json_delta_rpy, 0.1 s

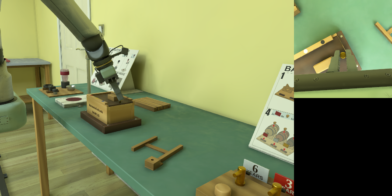R 428 -218 123, 39 -16 -91, -39 -92 -1, 13. Camera -11 -947 332, 60 77 -24, 79 -61 3

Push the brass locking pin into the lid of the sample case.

{"arm": {"position": {"x": 0.0, "y": 0.0, "z": -2.8}, "grip": 0.00}}
